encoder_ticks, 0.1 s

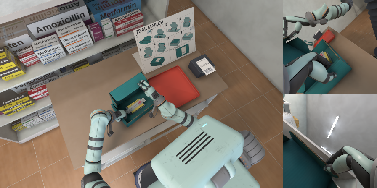R joints 24 19 -29 114 -69 -28 95, 557 -61 933, 93 29 -23, 22 7 97, 0, tips 13 33 105, 18 43 106, 3 44 104. L joints 39 27 -19 104 94 -103 -5, 480 90 777, 0 -3 -100, -18 98 -3, 4, tips 13 -30 104, 18 -46 105, 4 -47 105. Torso joints 172. Base. Camera 177 127 1719, 38 -19 -91, -46 -89 0
2318,2260,1715,3343,1265,1732,3130,0,13,33,105,18,43,106,3,44,104,2491,2354,1833,3227,3121,874,1993,4,13,-30,104,18,-46,105,4,-47,105,172,0,0,2048

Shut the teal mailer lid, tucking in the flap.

2321,2251,1718,3315,1240,1741,3156,0,16,53,95,16,30,100,4,37,100,2493,2354,1833,3224,3122,874,1992,0,15,-46,97,17,-37,102,4,-40,102,172,0,0,2048
